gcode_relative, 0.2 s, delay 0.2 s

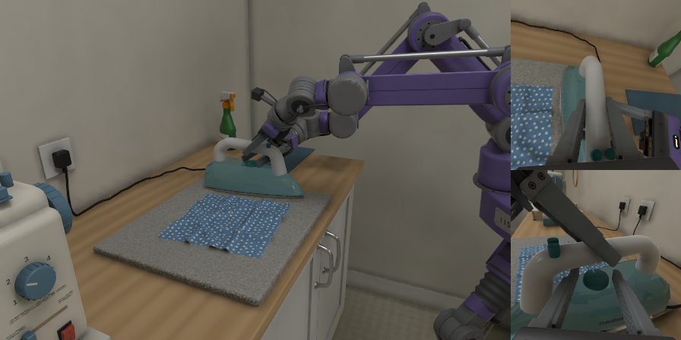R 604 -404 105, 90 35 -26, 36 -93 0, 52. L 611 -407 143, 32 -67 -67, -67 -66 34, 29. Camera 900 514 457, -29 -88 -37, -95 32 -2

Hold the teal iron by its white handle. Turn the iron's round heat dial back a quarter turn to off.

T1 G91 G1 X0.1 Y0.5 Z0.0 A0.0 B0.0 C0.0 S34.0
T2 G91 G1 X-0.1 Y0.0 Z0.0 A0.0 B0.0 C0.0 S0.0
